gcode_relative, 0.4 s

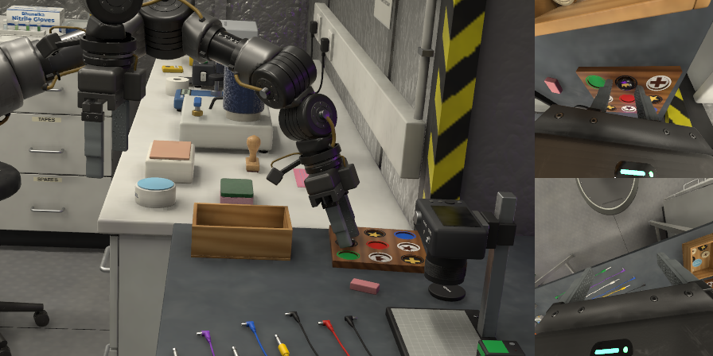R 382 61 231, 0 0 -100, 0 100 0, 110. L 704 371 27, 40 -9 -91, 22 97 0, 40. Camera 679 -1018 576, -8 95 -31, 99 10 6

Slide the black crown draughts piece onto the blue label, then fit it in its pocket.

T2 G91 G1 X-11.4 Y-1.4 Z46.8
